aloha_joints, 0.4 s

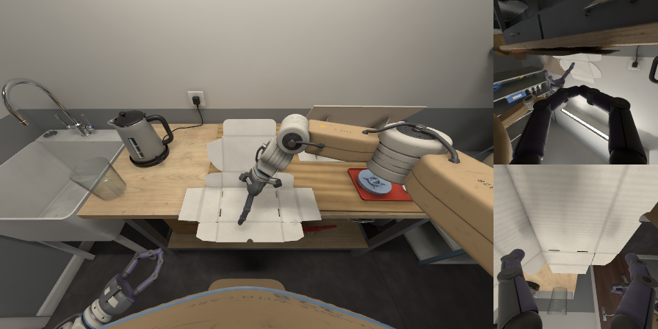R joints 79 7 -91 80 -62 -2 -21, 389 21 85, -1 42 -91, -100 -1 0, 126, tips 0 -87 138, 0 86 139. L joints -7 58 -92 95 70 34 -47, 216 250 60, 78 -63 -1, 63 78 0, 0, tips 0 11 142, 0 0 141. Torso joints 626. Base. Head 0 48. Camera 93 -3 594, 67 0 -75, 0 -100 0
[-0.125, 1.009, -1.602, 1.659, 1.229, 0.594, -0.814, 0.00, 0.000, 0.011, 0.142, 0.000, 0.000, 0.141, 1.382, 0.119, -1.590, 1.389, -1.086, -0.035, -0.363, 1.00, 0.000, -0.087, 0.138, 0.000, 0.086, 0.139, 0.626, 0.000, 0.000, 0.000, 0.001, 0.839]

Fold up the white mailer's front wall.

[-0.124, 1.010, -1.603, 1.660, 1.228, 0.593, -0.816, 0.00, 0.000, 0.010, 0.141, 0.000, 0.004, 0.140, 1.382, 0.120, -1.590, 1.390, -1.086, -0.035, -0.363, 1.00, 0.000, -0.088, 0.138, 0.000, 0.086, 0.139, 0.626, -0.001, -0.016, 0.002, 0.003, 0.837]
